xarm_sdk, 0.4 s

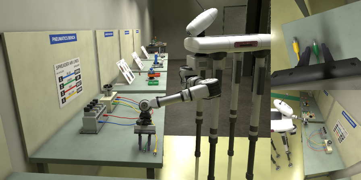R 587 439 815, 9 42 -90, 98 -20 0, 34. Base. Camera 622 1487 1420, 0 -97 -26, -100 2 -5
arm.set_servo_cartesian([587.2, 438.7, 815.3, 179.8, -25.5, 78.6])
arm.set_gripper_position(266)
base.move(0.0, 0.0, 0.0)

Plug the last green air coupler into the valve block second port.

arm.set_servo_cartesian([587.1, 438.5, 815.5, 179.8, -25.5, 78.6])
arm.set_gripper_position(26)
base.move(-0.1, 0.0, 0.0)
